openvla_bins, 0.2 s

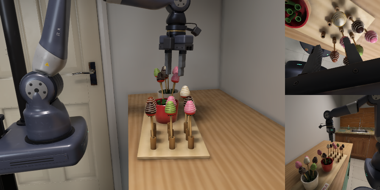R 110 -80 778, -1 97 23, 68 17 -71, 44. Base. Camera 371, -5 -96 -26

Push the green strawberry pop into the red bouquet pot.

120 145 98 133 129 124 102 128 128 128
